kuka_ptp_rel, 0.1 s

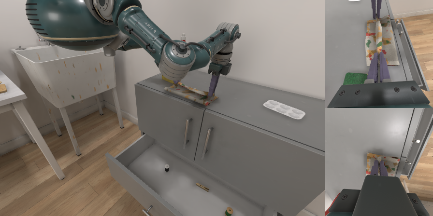R joints -7 56 25 98 62 -101 86, 266 -436 839, 12 7 -99, -99 4 -12, 4. L joints 46 -16 -68 66 57 -56 152, 275 -254 841, -3 -72 -70, -100 4 0, 4. Torso joints 518. Camera -300 -614 1114, 67 51 -54, 62 -79 1

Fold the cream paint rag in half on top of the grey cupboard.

R: PTP_REL {A1 4.88, A2 1.59, A3 -5.51, A4 -3.26, A5 0.42, A6 -0.36, A7 0.12}
R: GRIP(0.5)
L: PTP_REL {A1 0.52, A2 -0.49, A3 0.50, A4 -1.61, A5 0.76, A6 0.18, A7 -1.27}
L: GRIP(0.0)
